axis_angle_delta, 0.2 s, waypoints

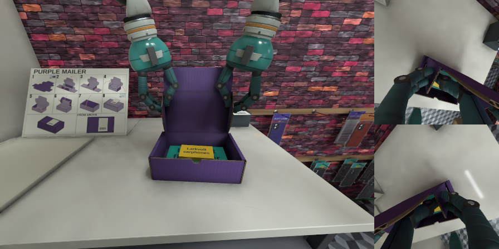R 538 -85 174, 23 18 -96, -37 -89 -26, 1, tips 0 -1 142, 12 13 148, -12 22 145. L 536 88 173, 24 -18 -95, 41 -87 27, 1, tips 0 1 142, 12 -13 148, -12 -22 145. Base. Camera 201 6 251, 92 6 -39, 7 -100 0

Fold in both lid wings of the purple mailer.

right position: -1.1 0.3 -0.3; rotation: 0.47 -0.88 0.08 6.1; gripper: 0.0; thumb: 0.0 0.7 -0.4; index: 0.0 -1.8 -0.8; middle: 0.0 -0.1 0.0
left position: -1.2 -0.3 -0.3; rotation: -0.43 -0.84 -0.32 6.2; gripper: 0.0; thumb: 0.0 -0.6 -0.4; index: 0.0 1.6 -0.7; middle: 0.0 0.2 -0.1
base: 0.0 0.0 0.0
